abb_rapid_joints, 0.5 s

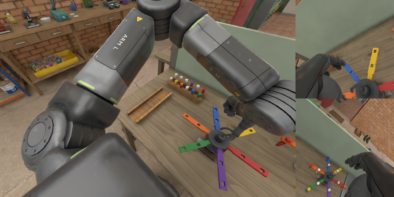R joints 118 53 -61 98 -94 112 -138, 416 -287 509, 0 0 -100, 100 0 0, 96, tips 15 -12 123, 21 106 124, 4 106 125, -13 107 122, -28 104 102. L joints 116 13 -104 117 -106 88 -63, 399 -5 231, 0 0 -100, -97 -23 0, 96, tips 15 9 124, 24 -103 125, 6 -102 127, -11 -38 74, -21 -38 73. Torso joints 321. Base. Head 45 48. Camera 58 54 590, 46 47 -75, 71 -71 -2
T_ROB_R: MoveAbsJ [117.9,53.3,-60.5,98.1,-93.7,111.7,-137.6], vmax, fine, tool0;
T_ROB_R: g_MoveTo 96.0;
T_ROB_R: Set_thumb [15.0,-12.0,123.1];
T_ROB_R: Set_index [21.1,105.6,124.2];
T_ROB_R: Set_middle [4.0,106.3,125.3];
T_ROB_R: Set_ring [-12.5,106.7,121.6];
T_ROB_R: Set_little [-28.1,104.4,102.2];
T_ROB_L: MoveAbsJ [116.0,13.0,-104.3,116.5,-105.5,87.8,-62.9], vmax, fine, tool0;
T_ROB_L: g_MoveTo 96.0;
T_ROB_L: Set_thumb [14.8,8.7,124.1];
T_ROB_L: Set_index [23.8,-103.0,125.2];
T_ROB_L: Set_middle [5.7,-101.6,126.6];
T_ROB_L: Set_ring [-10.7,-38.5,73.7];
T_ROB_L: Set_little [-21.1,-37.5,73.0];
Set_torso [320.9];
Set_base [0.0,0.0,0.0];
Set_head [45.0,48.1];

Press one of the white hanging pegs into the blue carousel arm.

T_ROB_R: MoveAbsJ [117.9,53.2,-60.6,98.1,-93.7,111.7,-137.5], vmax, fine, tool0;
T_ROB_L: MoveAbsJ [115.7,14.8,-105.0,116.6,-106.4,87.0,-64.3], vmax, fine, tool0;
T_ROB_L: g_MoveTo 82.8;
T_ROB_L: Set_thumb [14.8,-2.1,124.6];
T_ROB_L: Set_index [24.1,-96.3,125.3];
T_ROB_L: Set_middle [5.9,-96.8,125.5];
T_ROB_L: Set_ring [-9.7,-40.2,65.8];
T_ROB_L: Set_little [-20.8,-38.8,59.4];
Set_head [44.9,48.0];
